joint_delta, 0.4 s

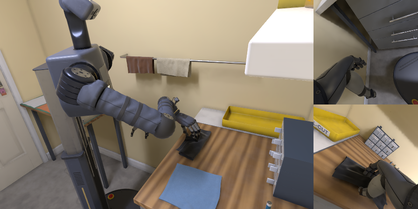R joints 58 8 -95 91 14 -107 117, 512 -15 173, 19 -12 -97, 81 -54 22, 42, tips 15 18 125, 21 76 126, 4 75 125, -13 75 122, -27 77 109. L joints -35 47 -29 118 -4 -50 56, 201 260 3, -26 0 -97, -97 0 26, 85, tips 15 3 125, 21 -97 125, 4 -96 125, -13 -97 122, -27 -95 107. Torso joints 830. Base. Camera 321 -833 768, 2 90 -44, 99 -6 -8

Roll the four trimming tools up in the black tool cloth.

R506514515497543531490489t500505500i500494500m500495500r500493500l500493500 L499501501501500500501499t500500500m500500500r500500500l499497499 B500500500
